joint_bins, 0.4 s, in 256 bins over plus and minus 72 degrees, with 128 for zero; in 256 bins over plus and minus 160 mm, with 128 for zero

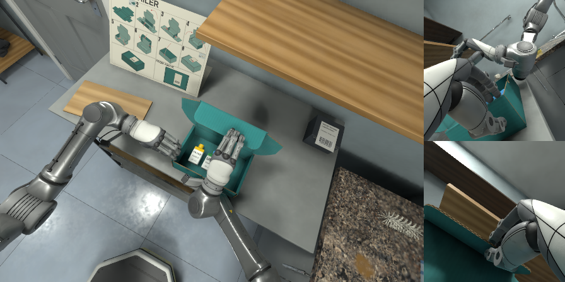R joints 58 33 -80 73 -70 -80 131, 781 -78 221, 100 1 4, -4 0 100, 0, tips 17 40 133, 22 56 135, 7 56 134, -11 56 131. L joints 37 18 -2 81 94 -83 -62, 679 83 71, 5 -65 -76, -5 76 -65, 35, tips 14 -25 134, 25 -76 136, 7 -77 136, -11 -77 131. Torso joints 773. Base. Camera 502 -82 738, 40 8 -91, 45 -89 12

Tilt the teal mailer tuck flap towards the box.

126 138 130 154 138 127 108 13 128 125 127 127 131 128 128 132 128 128 131 128 128 128 128 129 128 128 129 49 128 128 128 128 128 128 128 128 128 128 128 128 127 128 128 128
